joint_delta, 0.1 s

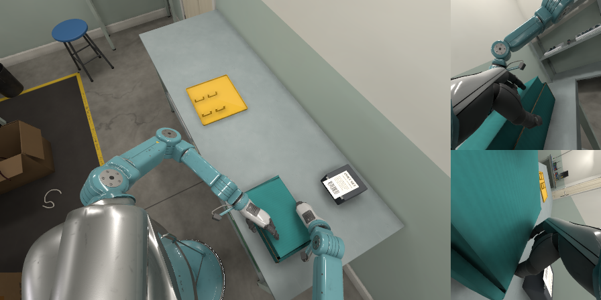R joints 78 24 -83 72 84 -38 -57, 624 -41 60, 47 0 -88, 0 100 0, 44, tips 15 6 125, 15 87 126, 6 44 71. L joints 54 39 -72 117 39 -30 32, 433 -28 97, 8 -51 -86, -57 68 -46, 48, tips 14 -5 125, 15 -92 125, 6 -44 74. Torso joints 281. Base. Camera 282 -81 939, 19 43 -88, 89 -46 -3

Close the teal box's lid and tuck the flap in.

R500500499501498500501503t500498500i500503500m500500503 L494497498498495501499497t500500500i501507501m499500501 B500500500
